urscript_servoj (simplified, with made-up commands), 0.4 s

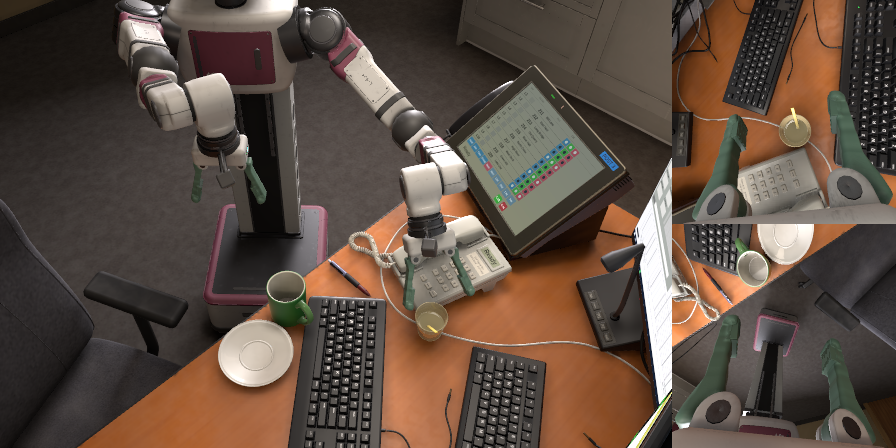R joints 105 1 17 -157 115 -153, 526 46 316, 0 0 -100, 0 -100 0, 100. L joints 47 47 61 -148 77 5, 638 427 174, 59 21 -78, 25 -97 -7, 100. Torso joints 660. Camera 1286 256 1113, -66 -2 -75, -2 100 0
right: servoj([1.8363, 0.0097, 0.2988, -2.7404, 2.0042, -2.6661])
right: rq_move(0)
left: servoj([0.8269, 0.8271, 1.0719, -2.5758, 1.3405, 0.0814])
left: rq_move(0)
set_torso([0.660])

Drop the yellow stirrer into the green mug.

right: servoj([1.8379, 0.0104, 0.2940, -2.7396, 2.0017, -2.6678])
left: servoj([0.8340, 0.8067, 1.0552, -2.5983, 1.3435, 0.0666])
